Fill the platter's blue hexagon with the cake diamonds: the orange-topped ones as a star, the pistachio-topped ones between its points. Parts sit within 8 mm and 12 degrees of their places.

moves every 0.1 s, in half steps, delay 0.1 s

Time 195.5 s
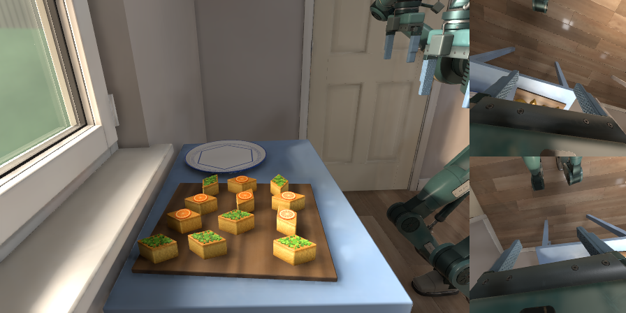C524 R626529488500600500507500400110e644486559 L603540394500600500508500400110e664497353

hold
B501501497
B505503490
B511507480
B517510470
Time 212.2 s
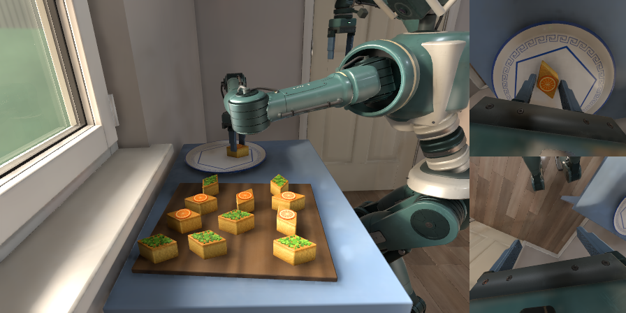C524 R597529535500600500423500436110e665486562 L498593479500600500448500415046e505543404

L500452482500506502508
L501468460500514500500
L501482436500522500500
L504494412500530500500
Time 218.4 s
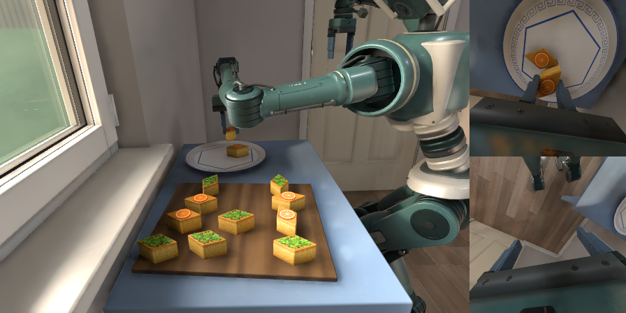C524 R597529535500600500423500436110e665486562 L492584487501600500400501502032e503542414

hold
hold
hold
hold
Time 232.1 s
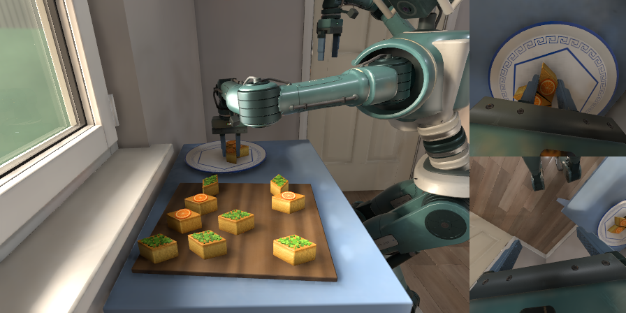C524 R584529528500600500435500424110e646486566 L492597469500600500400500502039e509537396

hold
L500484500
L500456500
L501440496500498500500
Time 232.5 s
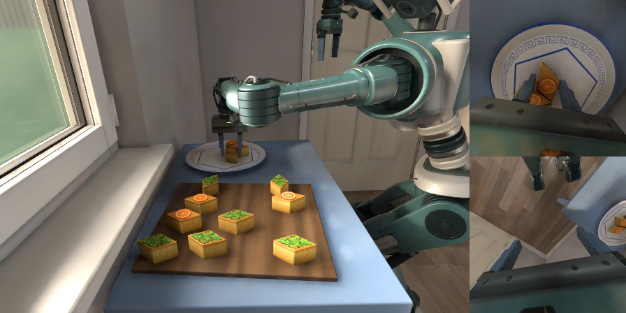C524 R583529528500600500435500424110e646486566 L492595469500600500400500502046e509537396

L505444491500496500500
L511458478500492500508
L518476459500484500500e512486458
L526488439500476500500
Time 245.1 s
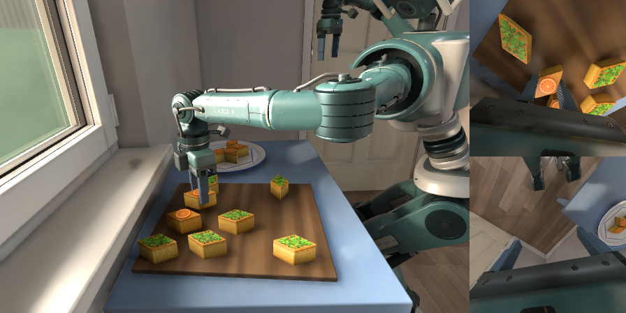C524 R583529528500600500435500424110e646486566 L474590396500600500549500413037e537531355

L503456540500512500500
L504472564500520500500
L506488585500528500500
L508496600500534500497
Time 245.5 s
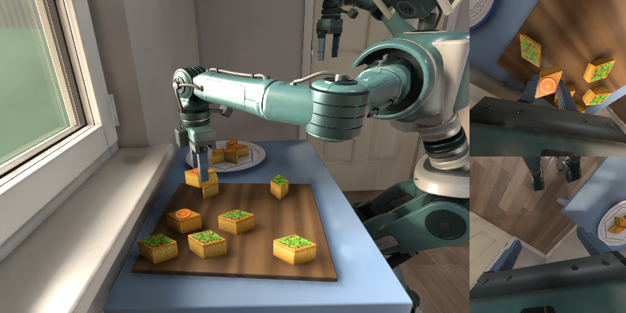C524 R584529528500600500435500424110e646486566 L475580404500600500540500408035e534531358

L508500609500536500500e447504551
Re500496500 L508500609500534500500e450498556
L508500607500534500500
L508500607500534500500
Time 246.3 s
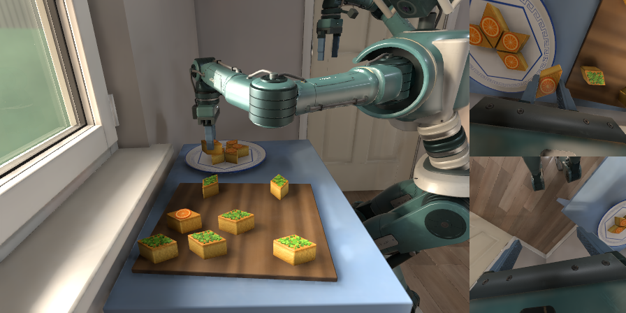C524 R583529528500600500435500424110e647486566 L478580451500600499489499401034e513533385

L508500607500536500500e472492590
L508500607500534500500
L507510596500530500500
L506520581502526501500
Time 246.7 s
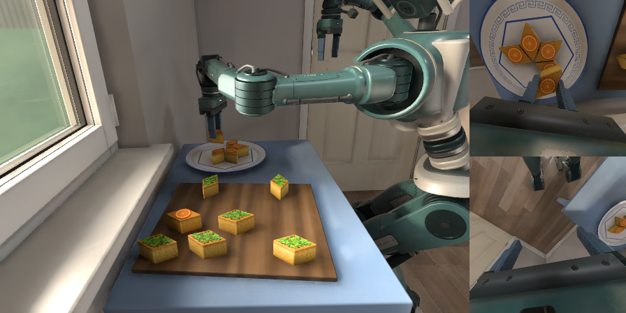C524 R584529528500600500435500424110e647486566 L480580475500600500463500407033e507532405

L505524560502520501500
L503522538500512500500
L501512517500506500500
hold
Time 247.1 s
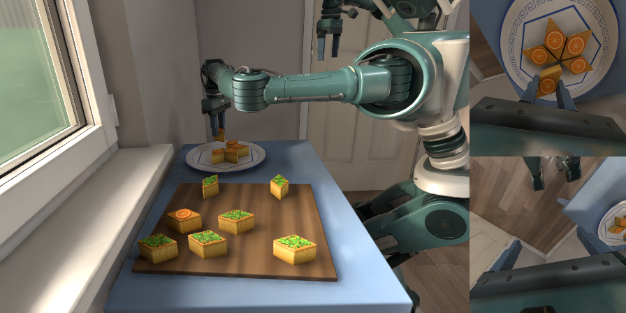C524 R583529528500600500435500424110e647486566 L481585488500600500449500414033e507534418

hold
hold
hold
L498522501
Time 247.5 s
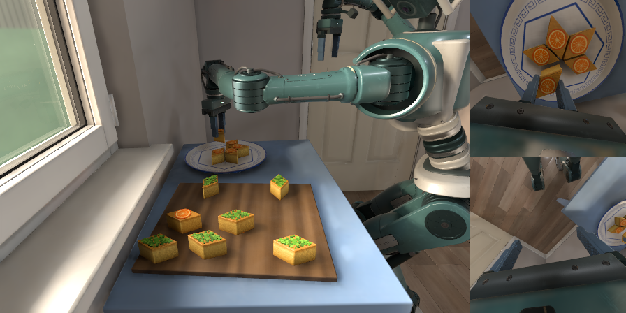C524 R584529528500600500435500424110e647486566 L481585489500600500448500415033e507535418

L496542501502498501500
L496548499
L498540499
L502530501
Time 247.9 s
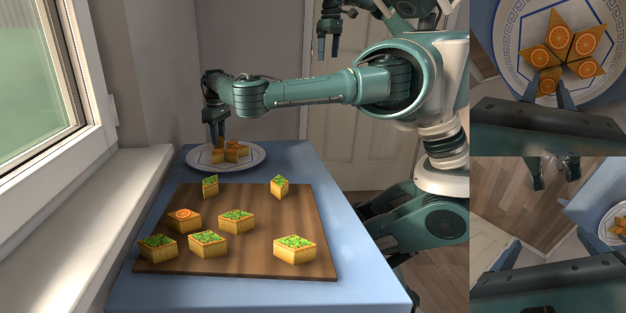C524 R583529528500600500435500424110e647486566 L480594489500600501449500414033e507538418

L504518501
L504508499
hold
hold
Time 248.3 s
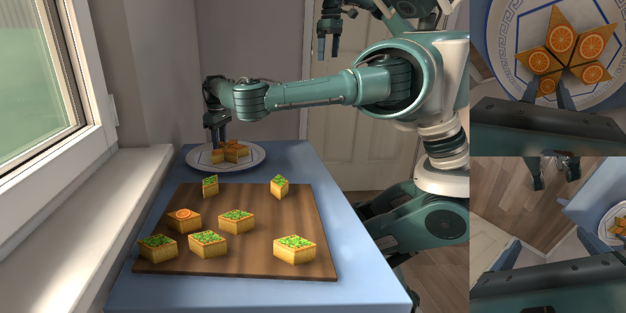C524 R584529528500600500435500424110e647486566 L481597489500600501449500414033e507540418

hold
L500502500500500500513
hold
hold
hold
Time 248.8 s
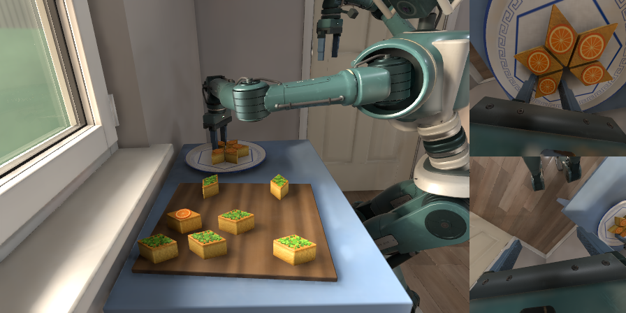C524 R584529528500600500435500424110e647486566 L481597489500600501449500414046e507540418

L500484500498500499500e499486502
L500458500
L499442496
L499444489
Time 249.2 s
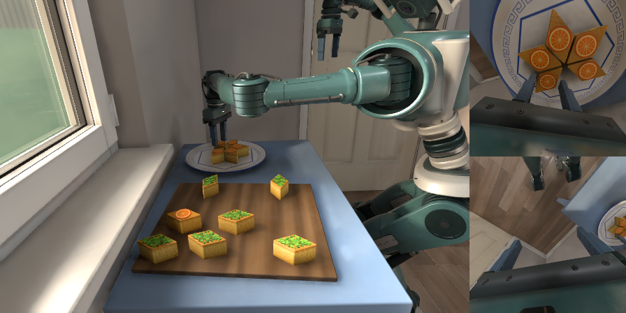C524 R584529528500600500435500424110e647486566 L481591489500600500449500414046e507537418

L497458474500500500508
L493474452500502500500
L489488430
L487496411498502499500
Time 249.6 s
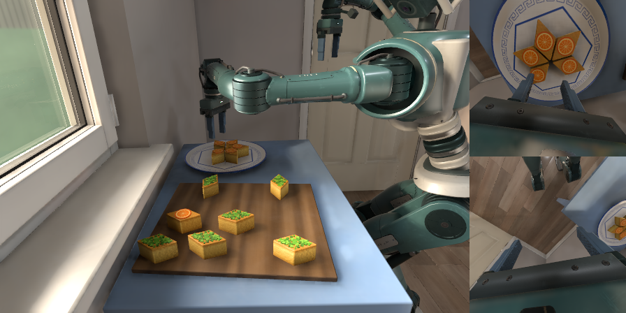C524 R584529528500600500435500424110e647486566 L480583481500600500448500415054e507534413

L487500402498504499500
L486500398e519492414
L486500400500502500500
L487500400500502500500
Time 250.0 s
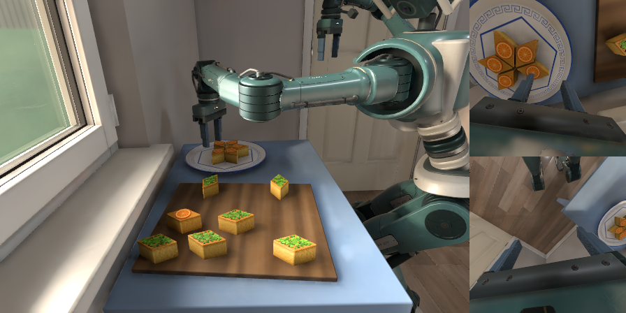C524 R584530528500600500435500424110e647486566 L477583459500600500446499416054e510533395

L486500400500504500500
L485500400
L486500400498502499500
L486500400498502499500
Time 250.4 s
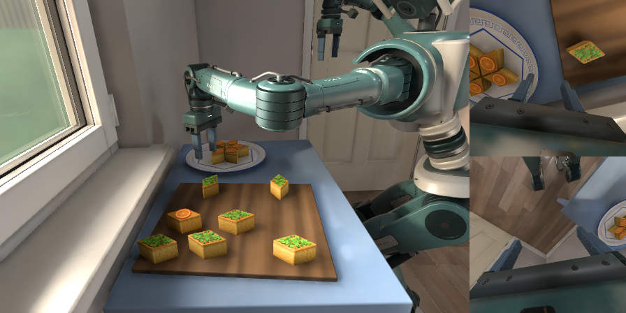C524 R584529528500600500435500424110e647486566 L474583437500600500445500417054e517533378

L486500398500504500500
L486498398
L486498400500502500500
L486500400498502499500
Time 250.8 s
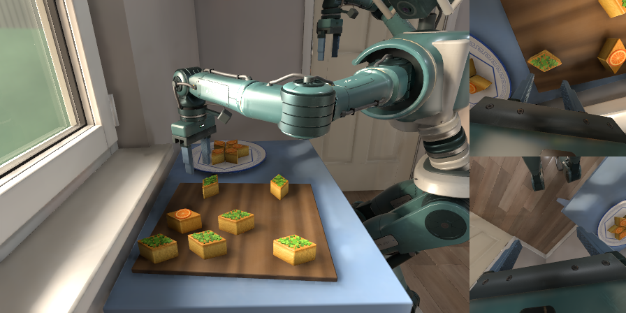C524 R584529528500600500435500424110e647486566 L471583415500600500443500418054e526533366

L487500402498502499500
L487500400500504500500
L486500406
L487500415
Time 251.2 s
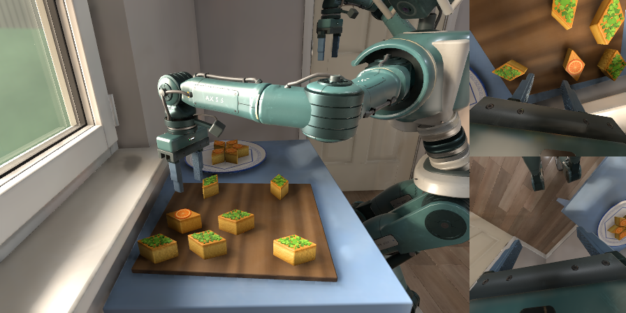C524 R584529528500600500435500424110e647486566 L468583393500600500441500419054e534532358

L492500435498502501500
L495500455
L495500474
L497500489500500500500
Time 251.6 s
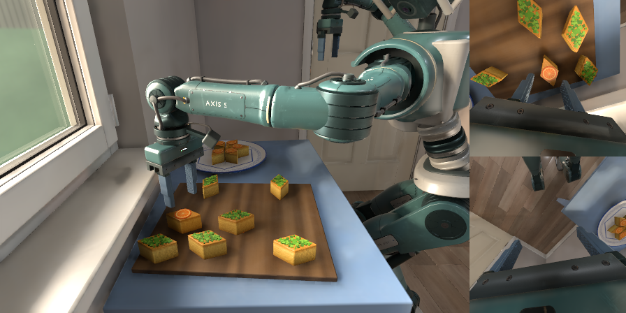C524 R584529528500600500435500424110e647486566 L467583380500600499440499420054e537531355

L501500498
hold
hold
L501520502501498498500
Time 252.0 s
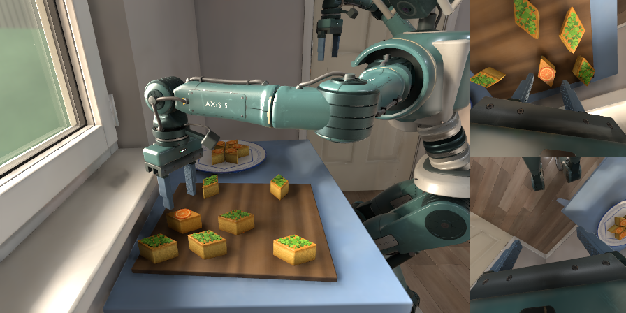C524 R584529528500600500435500424110e647486566 L467583379500600499440499420054e538531355

L503542503501496498500
L502550501
L500546500500498500497
L500534500
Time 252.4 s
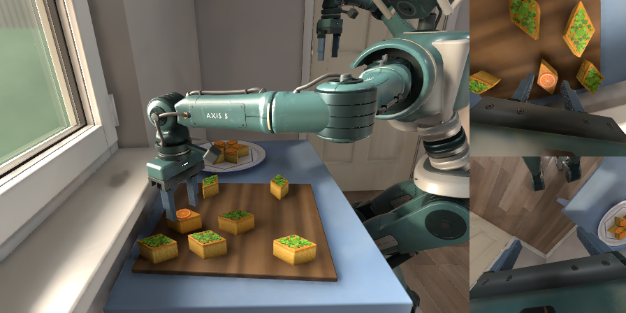C524 R584529528500600500435500424110e647486566 L467591379501600500441500419054e538531355

L500524500502500501497
L500512500
L500504500500500500497
L500500500
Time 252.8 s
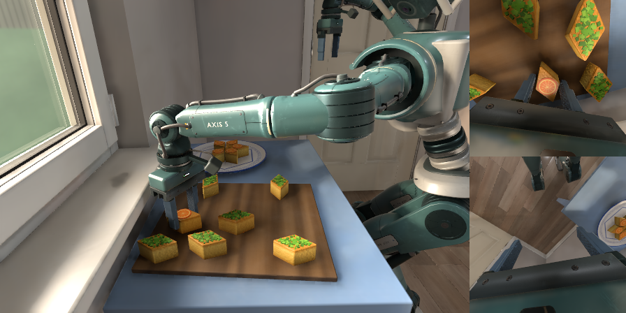C524 R584529528500600500435500424110e647486566 L467595379500600500442501419045e537531355

L500500500500500500497
hold
L500498500500500500497
hold
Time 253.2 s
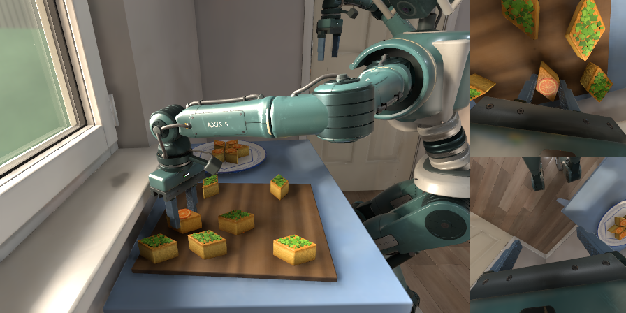C524 R584529528500600500435500424110e647486566 L467596379501600500442501419040e537531355

L500500500500500500497
hold
hold
L500500500499500502500
L500496500499500502497
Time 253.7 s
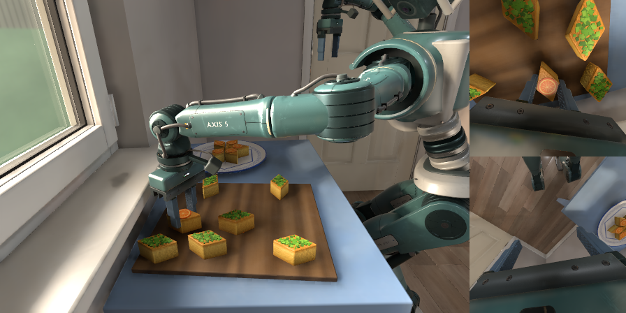C524 R584529528500600500435500424110e647486566 L467595379500600500442500419038e537531355

L500474500
L499452502
L500440506
L502442515500500500497
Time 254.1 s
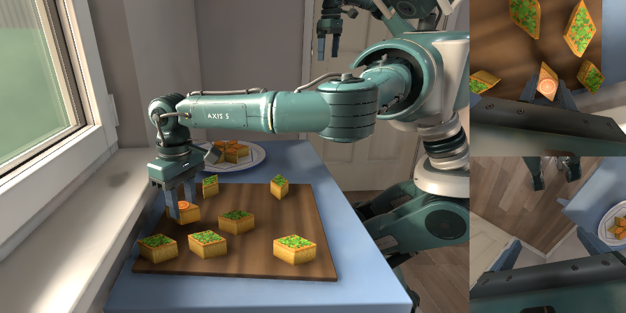C524 R584529528500600500435500424110e647486566 L467588380500600500442500419037e538531355

L503456538
L503472559500498500500
L504488580
L506496593500498500497
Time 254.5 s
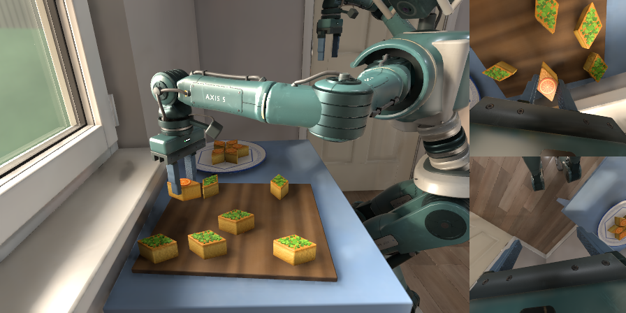C524 R584529528500600500435500424110e647486566 L467580389499600500442500418035e536531356

L508500600
L506500602500498500500
L506502600500496500500e460502543
Re500494500 L506502600e459498546
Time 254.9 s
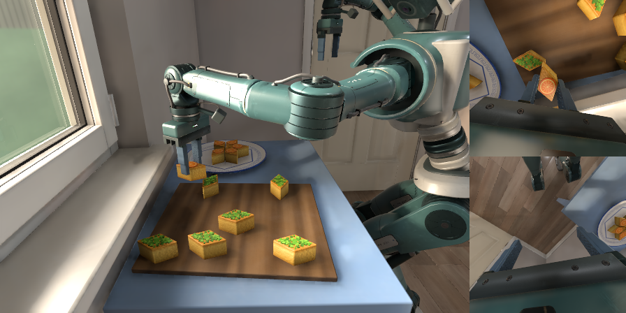C524 R584529528500600500435500424110e647486566 L469580412499600500444499417034e528532363

Re499506502 L506500600501498498500e460498553
L506498602500498500497
L506498600500498500500
L506500600502498501500
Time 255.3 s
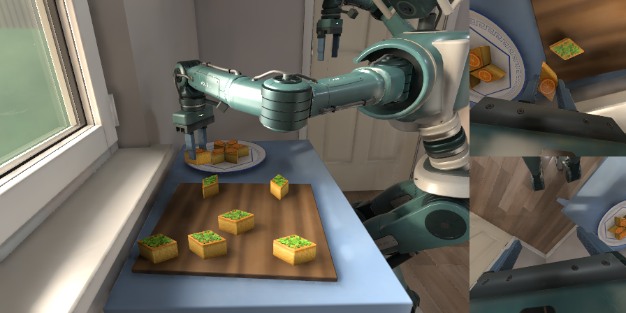C524 R583529528500600500435500424110e646486566 L470580434499600499445499416034e519532375

L506502600502498501500
L506500600500498500500
L506500600500496500500
L507502598
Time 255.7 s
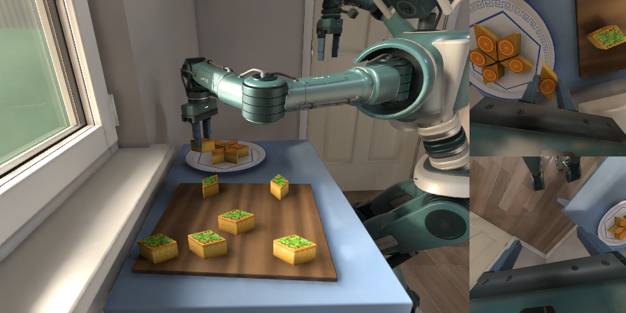C524 R583529528500600500435500424110e646486566 L471580456500600499447499415033e511533390

L507512590e483500572
L505520576500498500500e490502562
L502522557e495506546
L502522536e498506529
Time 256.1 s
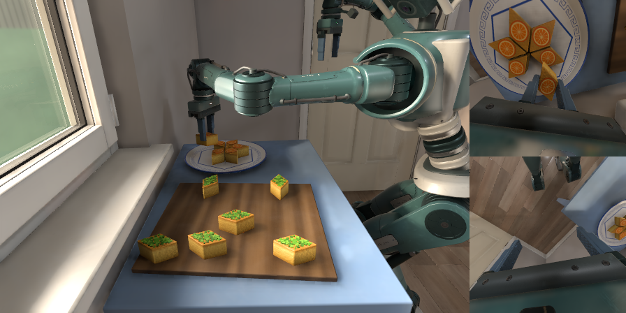C524 R584529528500600500435500424110e646486566 L473583474500600499448499414033e507533407

L501512517
hold
L500500500502500501500
hold
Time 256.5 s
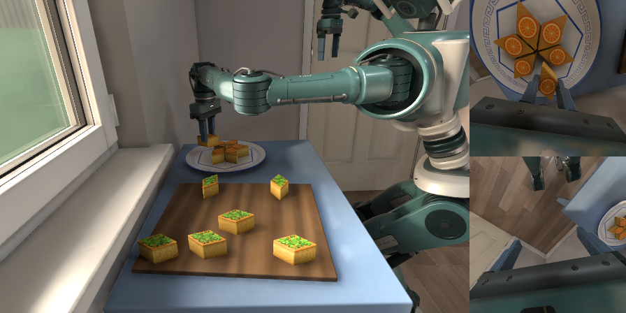C524 R584529528500600500435500424110e646486566 L473585478500600499448499414033e507534411

L500502500
L500520500
L500538500501500498500
L500544500
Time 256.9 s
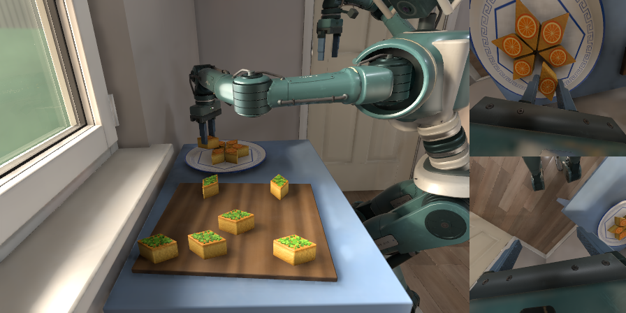C524 R584529528500600500435500424110e646486566 L473589478500600500448500414033e507535411

L500540500
L502530499
L503520497
hold
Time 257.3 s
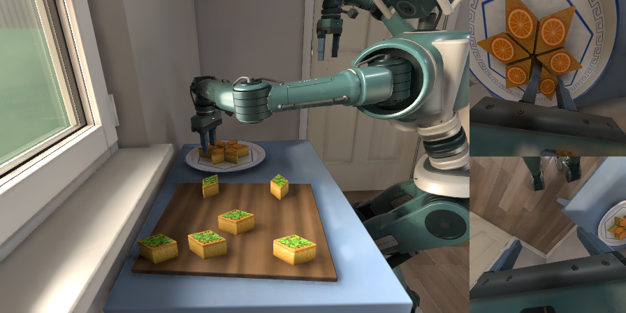C524 R583529528500600500435500424110e646486566 L473596478500600500448500414033e507539411

hold
hold
L498502499500500500513
hold
L500502500
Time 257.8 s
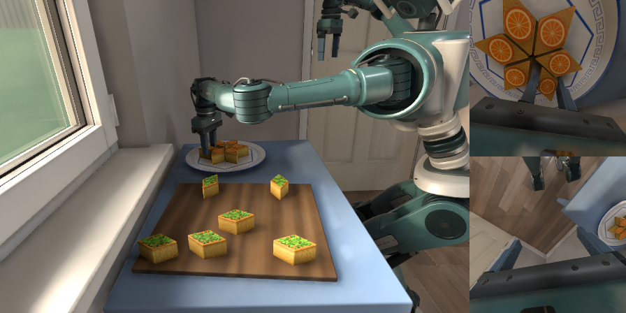C524 R584529528500600500435500424110e646486566 L473597477500600500448500414039e507539411

hold
L500484500
L500454500
L497446495
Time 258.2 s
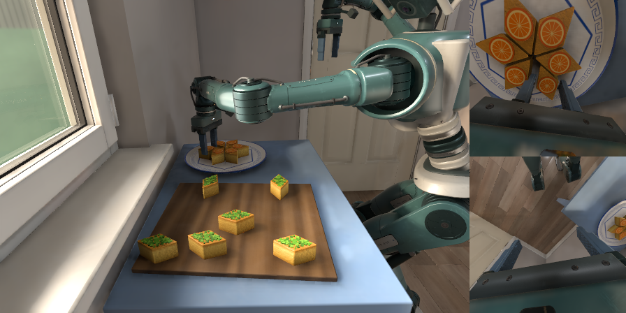C524 R583529528500600500435500424110e646486566 L473595477500600500448500414046e507539410

L489462486
L473482471
L454496451
L453508449
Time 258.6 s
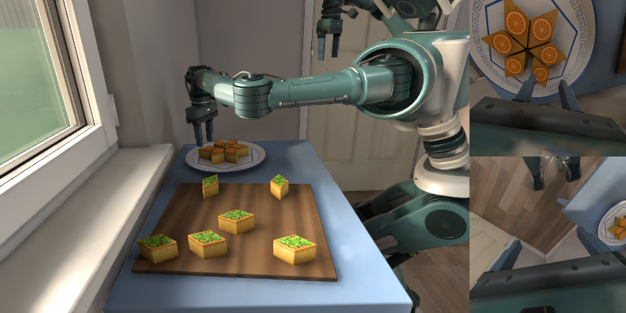C524 R584529528500600500435500424110e646486566 L469587473500600500448500414046e507536409

L470522468
L487536486e502506492
L497548497e500508500
L505540504
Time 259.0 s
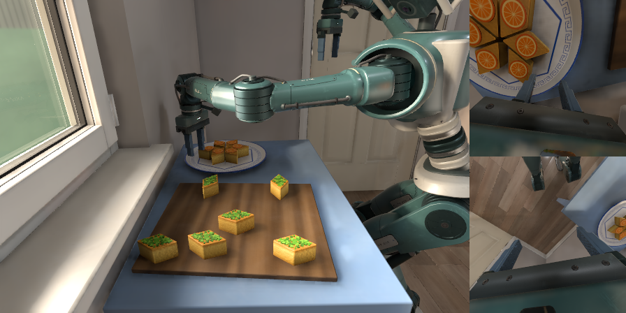C524 R584529528500600500435500424110e646486566 L463593466500600500448500414046e507537406

L516520511
L519504512
L516498509
L509500505
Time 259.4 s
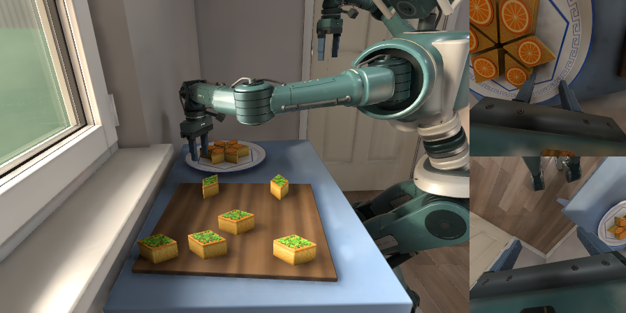C524 R584529528500600500435500424110e646486566 L466597468500600500448500414046e508538406

L505500504
hold
hold
hold
L497472497
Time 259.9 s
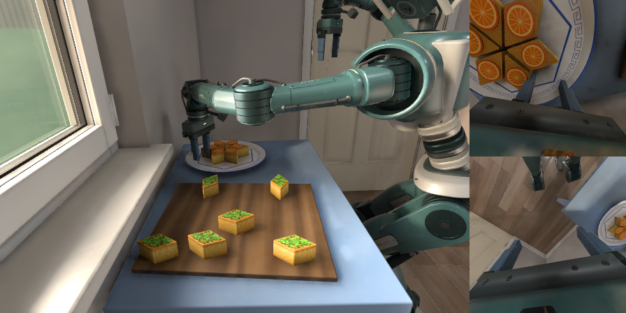C524 R584529528500600500435500424110e646486566 L467597469500600500448500414046e508538406

L498444493
L501440488
L505450483500500500508
L513466464
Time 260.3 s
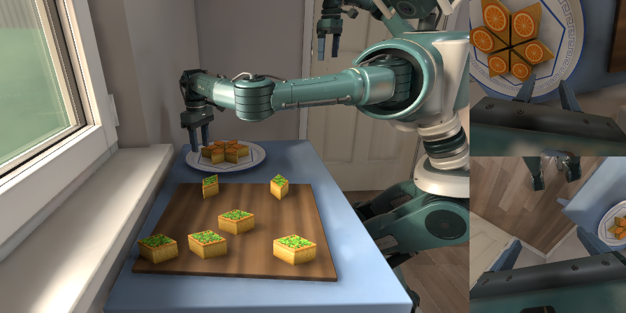C524 R584529528500600500435500424110e646486566 L467588468500600500448500414046e508535404

L521482442
L527494416500498500500
L531500401
L533500395
